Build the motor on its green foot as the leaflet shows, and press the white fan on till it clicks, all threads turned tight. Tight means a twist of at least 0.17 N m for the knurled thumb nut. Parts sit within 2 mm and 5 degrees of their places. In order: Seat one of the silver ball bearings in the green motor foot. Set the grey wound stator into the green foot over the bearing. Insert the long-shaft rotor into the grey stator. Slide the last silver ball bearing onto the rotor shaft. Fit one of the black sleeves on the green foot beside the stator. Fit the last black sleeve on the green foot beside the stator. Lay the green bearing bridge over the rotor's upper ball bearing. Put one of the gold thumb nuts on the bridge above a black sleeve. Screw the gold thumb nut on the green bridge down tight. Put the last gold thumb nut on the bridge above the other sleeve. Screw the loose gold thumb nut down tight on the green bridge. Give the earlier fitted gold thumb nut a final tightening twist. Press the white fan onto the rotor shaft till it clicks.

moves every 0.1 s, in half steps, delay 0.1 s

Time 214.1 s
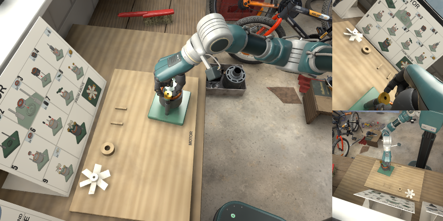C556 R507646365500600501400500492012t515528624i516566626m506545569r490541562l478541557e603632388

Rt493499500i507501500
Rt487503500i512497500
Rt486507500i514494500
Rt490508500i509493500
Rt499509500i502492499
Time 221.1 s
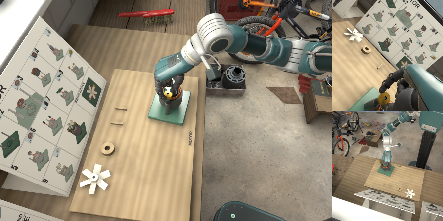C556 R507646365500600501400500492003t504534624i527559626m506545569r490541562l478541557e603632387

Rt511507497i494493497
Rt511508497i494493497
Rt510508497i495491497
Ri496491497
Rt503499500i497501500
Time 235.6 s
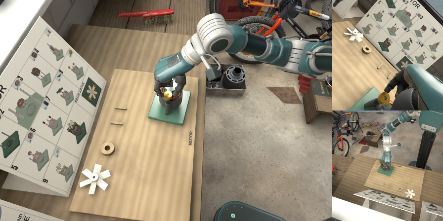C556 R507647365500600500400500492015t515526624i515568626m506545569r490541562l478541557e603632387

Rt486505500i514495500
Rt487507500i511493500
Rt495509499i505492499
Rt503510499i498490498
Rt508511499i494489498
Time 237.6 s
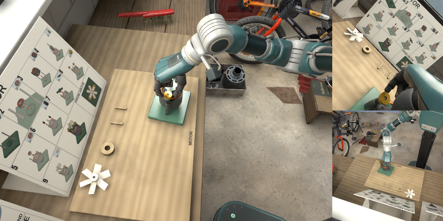C556 R507647365500600500400500492016t515525624i516568626m506545569r490541562l478541557e603632387

Rt486507500i513493500
Rt491508500i507493500
Rt500509500i500492499
Rt506511499i495490498
Rt508511498i494490497
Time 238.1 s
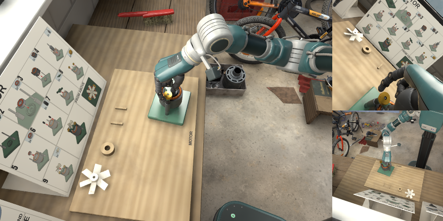C556 R507647365500600500400500492005t500533624i530560626m506545569r490541562l478541557e603632387

Rt509506499i496493498
Rt509505499i496494498
Rt509505499i495494497
Rt510505498i494494497
Rt511506498i494494497
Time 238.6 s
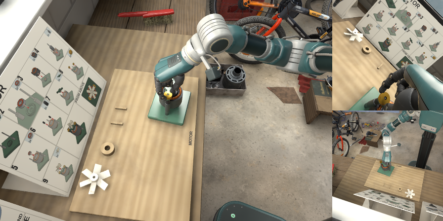C556 R507647365500600500400500492004t504534624i527560626m506545569r490541562l478541557e603632387

Rt511507498i494493497
Rt510508497i494492497
Rt509509497i495491497
hold
Rt502498500i498502500
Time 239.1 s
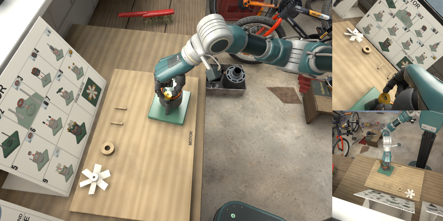C556 R507647365500600500400500492010t514530624i517564626m506545569r490541562l478541557e603632387

Rt500495500i499504500
Rt498495500i501504500
Rt494498500i506502500
Rt488502500i511498500
Rt486506500i514494500
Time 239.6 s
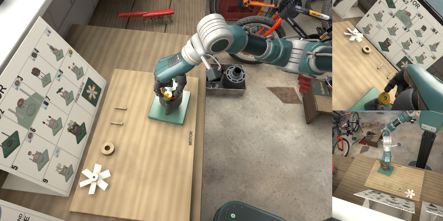C556 R507647365500600500400500492017t514525624i517568626m506545569r490541562l478541557e603632387

Rt489508500i510493500
Rt496509499i503492499
Rt504510499i497490498
Rt508511499i494489498
Rt509506500i495493498
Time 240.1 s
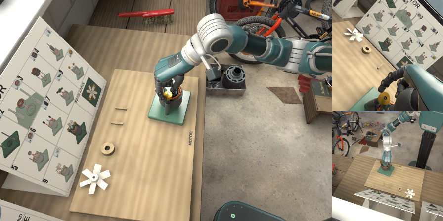C556 R507647365500600500400500492002t501535624i529559625m506545569r490541562l478541557e603632387

hold
Rt509505499i495494497
Rt510505498i495494497
R501500497t511505498i494494497
Rt511506498i494493497
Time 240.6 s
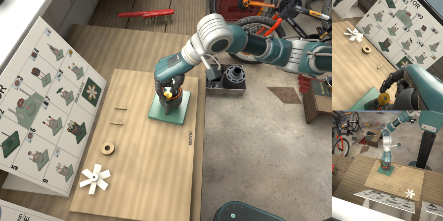C556 R507647365500600500400500492004t504533624i526561626m506545569r490541562l478541557e603632387

Rt511508498i494492498
Rt510509497i495491497
Ri496491497
Rt503499500i497501500
Rt501496500i498504500
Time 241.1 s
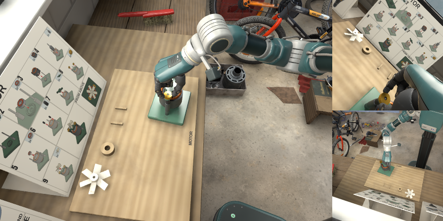C556 R507647365500600500400500492010t515530624i517564626m506545569r490541562l478541557e603632387

Rt500495500i499504500
Rt496497500i503503500
Rt490500500i509499500
Rt486505500i514496500
Rt487507500i513493500
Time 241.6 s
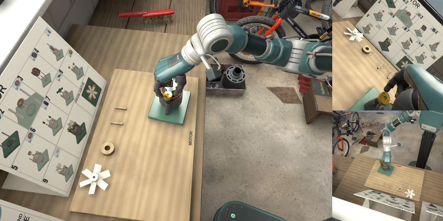C556 R507647366500600500400500492016t512525624i519568626m506545569r490541562l478541557e603632387

Rt493508499i506492499
Rt501509499i499491498
Rt507511499i494489497
Rt510507500
hold
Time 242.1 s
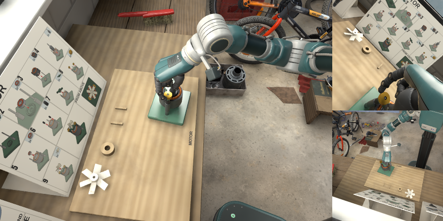C556 R507647365500600500400500492001t501535624i529558625m506545569r490541562l478541557e603632387

Ri496494498
Rt509505499i495494498
Rt510505498i493495497
Rt512505498i493494497
Rt512506498i493494497
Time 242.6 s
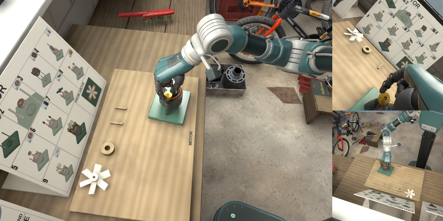C556 R507647365500600500400500492004t504534624i525560626m506545569r490541562l478541557e603632387

Rt512508498i495492498
Rt511509498i496491498
Rt507499500i497501500
Rt505497500i498502500
Rt504495500i499504500
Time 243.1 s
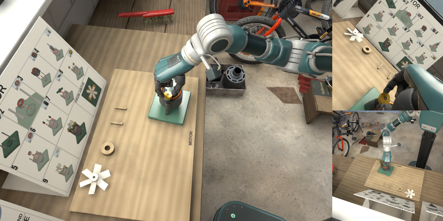C556 R507647365500600500400500492010t512530624i516565626m506545569r490541562l478541557e603632387

Rt499496500i501503500
Rt493498500i507501500
Rt487503500i512497500
Rt486507499i514494499
Rt491508499i509493499
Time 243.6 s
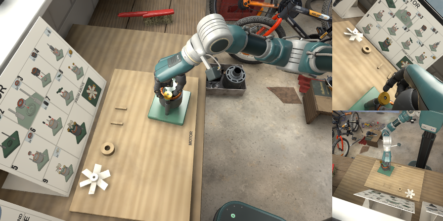C556 R507647365500600500400500492016t509525624i522568626m506545569r490541562l478541557e603632387

Rt499509500i502492499
Rt505510500i496490499
Rt508510499i494489497
Rt508506500i495493498
Rt508505499
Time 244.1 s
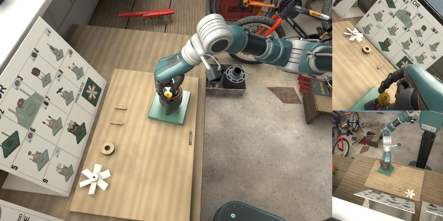C556 R507647365500600500400500492001t502535624i528558626m506545569r490541562l478541557e603632387

Rt509505499i495494498
Rt510505498i494495497
Rt511505498i493495497
Rt512506498i493494497
Rt513507498i494493497
Ri495492497
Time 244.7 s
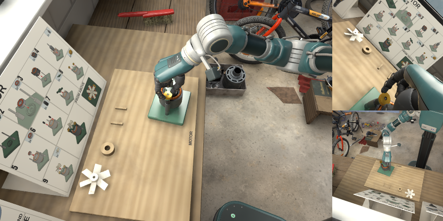C556 R507647365500600500400500492007t505532623i521562626m506545569r490541562l478541557e603633387

Rt512509498
Rt508506498i499492498
Rt506500500i499499500
Rt506494500i500504500
Ri500504500
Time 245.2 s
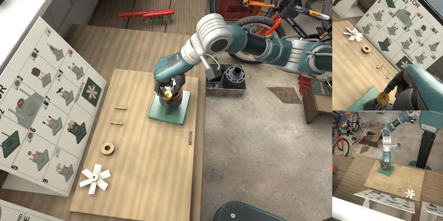C556 R507647366500600500400500492010t511530623i515565626m506545569r490541562l478541557e603632388

Rt502496500
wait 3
Rm500500502r500500501
Rt500500501r500500502l500500501
Rm500500502
Ri500501500m500499503r500500502l500500501
Rt499494501i500507501m499499507r500499501
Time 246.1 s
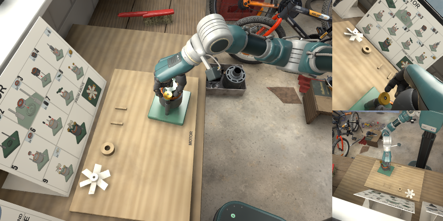C556 R507647365500600500400500492017t515525624i515569626m507545570r490541564l478541557e603632387

Rt499482502i500517502m498507530r500499501l500499501
Rt500475501i505524501m498533548r500499501
Rt501473499i505525499m498555545
Rt501481497i506520497m500550525l501499501
Rt500486497i505513497m503529506
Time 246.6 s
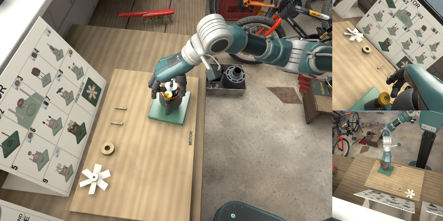C556 R507647365500600500400500492066t515501626i519593627m504571619r490540566l478540559e603632387

Rm502514500
Rm501509500
Rt500501500i500499501m500499500
Rt500506501i500493501m500490500
Rt500512501i500488501
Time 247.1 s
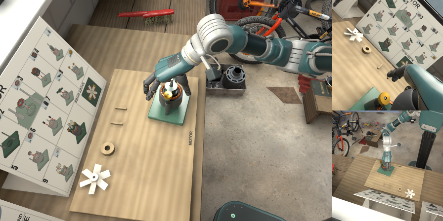C556 R507647365500600500400500492096t515488623i524605624m506604626r490540566l479539559e603632387

Rt500515501i500487501m500489500
Rt500513500i500488500m500488500
Rt500512500i500489500m500488500
Rt500513500i500490500m500488500
R501498497500498500500t500513500i500489500m500488500
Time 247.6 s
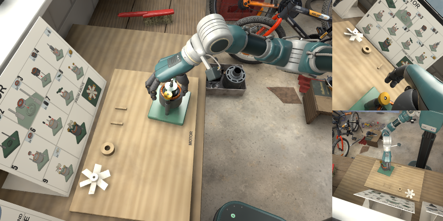C556 R507647365500600500400500492065t515506624i524587626m506585626r490540566l479539559e603632387

Rt500511500i500489500m500490500
Rt500508500i500494500m500494500
Rt500502500i500494500m500497500
Rt500502500
Ri500497499m500497499
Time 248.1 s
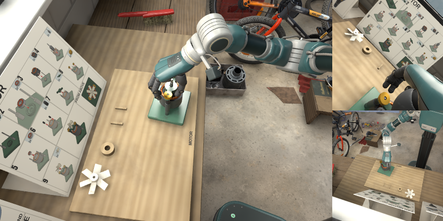C556 R507647365500600500400500491037t515521624i524574626m506572626r490540566l479539559e603632388

Rt500499500i500499500m501500500
Rt500501500
Rm500501500
R501498497
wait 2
R503500497t500501500i500498500m500499500
R503502497t500505500i500494500m500495500
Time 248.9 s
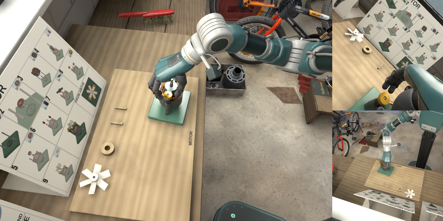C556 R507647365500600500400500491034t515522624i524571626m506571625r490540566l479539559e603632388

hold
Rt500505500i500494500m500495500
Rt500504500i500494500m500495500
Rt500504500i500494500m500495500
R500498496500504500500t499504500i500499499m500498500
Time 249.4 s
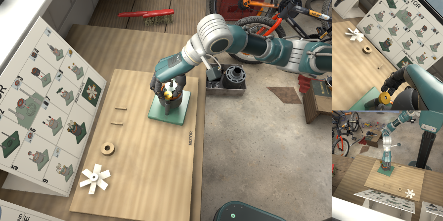C556 R507647365500600500400500491021t516528624i524564626m506565625r490540566l479539559e604632388

R503500497500508500500t499502500m500501500
R503500497500514500500t501510497i499492498m500495498r500500499l500500499
R501498497500518500500t502520493i498486496m500489495r500500497l500500497
R501498497500520500500t504527489i497482494m499484493l501500497
R501498497500518500500i497484494r500500497
